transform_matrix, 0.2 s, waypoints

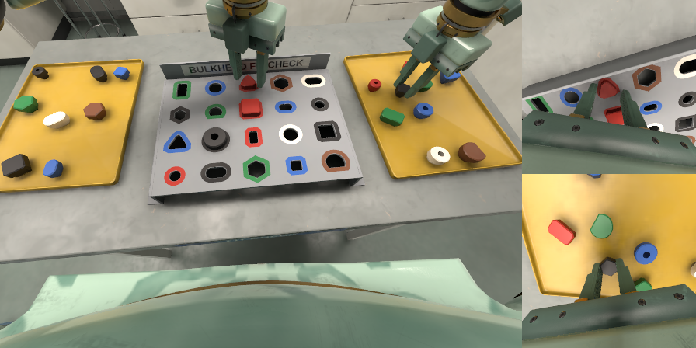R 528 -326 35, 1 1 -100, -92 -40 -1, 24. L 531 7 69, 0 1 -100, -45 -90 -1, 40. Base. Head -2 66. Camera 191 -3 357, 41 -2 -91, -4 -100 0
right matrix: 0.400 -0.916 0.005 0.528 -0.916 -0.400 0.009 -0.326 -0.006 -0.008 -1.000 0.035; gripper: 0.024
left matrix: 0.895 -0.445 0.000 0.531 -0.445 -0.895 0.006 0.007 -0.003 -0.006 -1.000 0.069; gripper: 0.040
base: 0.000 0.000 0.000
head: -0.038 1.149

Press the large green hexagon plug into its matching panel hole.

right matrix: 0.401 -0.916 0.006 0.526 -0.916 -0.401 0.009 -0.316 -0.005 -0.009 -1.000 0.068; gripper: 0.000
left matrix: 0.891 -0.453 -0.001 0.531 -0.453 -0.891 0.007 0.017 -0.004 -0.005 -1.000 0.092
